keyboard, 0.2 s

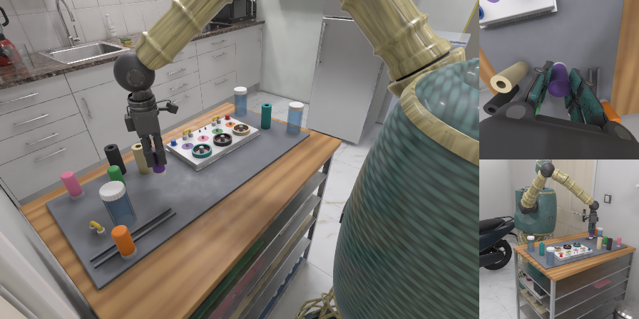R -242 414 581, -1 100 0, 33 0 -95, 31. Base. Camera 546, -1 60 80, 100 2 0

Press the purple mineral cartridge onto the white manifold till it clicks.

> d11 r9 w45 e3 x8
